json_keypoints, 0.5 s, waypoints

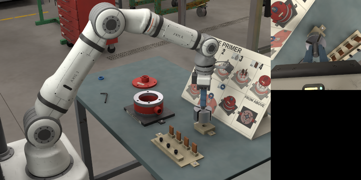R 644 -92 970, -1 -1 -100, -65 -76 1, 16. Camera -119 -1048 1632, 40 80 -45, 88 -47 -4
{"arm": {"points": [644.9, -91.1, 1090.0, 655.3, -78.6, 969.8, 632.2, -105.6, 970.2]}}

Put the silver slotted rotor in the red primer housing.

{"arm": {"points": [560.4, 65.1, 1152.5, 567.6, 70.6, 1032.4, 551.5, 58.8, 1032.6]}}
